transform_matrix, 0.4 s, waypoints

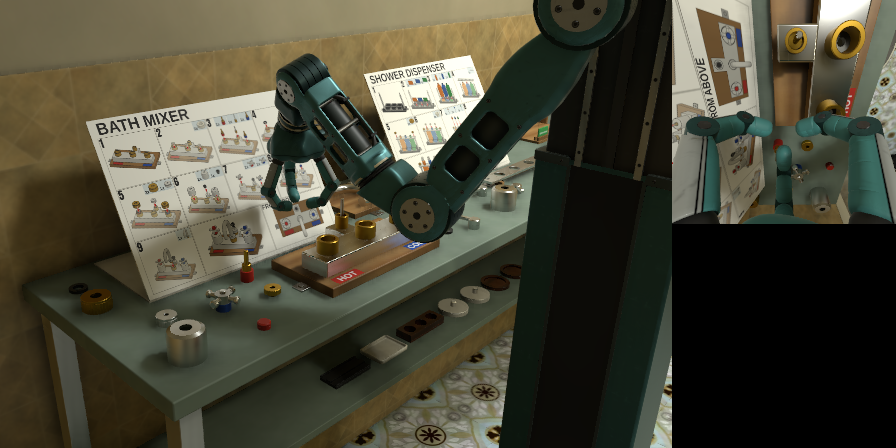R 151 -431 108, -3 0 -100, 50 87 -1, 30, tips 0 -23 136, 20 12 136, -20 12 136. Base. Camera 889 374 526, -67 -64 -38, -70 72 1
matrix: -0.865 0.501 -0.026 0.151 0.502 0.865 0.005 -0.431 0.025 -0.009 -1.000 0.108; gripper: 0.030; thumb: 0.000 -0.023 0.136; index: 0.020 0.012 0.136; middle: -0.020 0.012 0.136
base: 0.000 0.000 0.000

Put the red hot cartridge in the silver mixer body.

matrix: -0.784 0.621 0.003 0.256 0.621 0.784 -0.001 -0.446 -0.003 0.001 -1.000 0.057; middle: -0.020 0.011 0.136
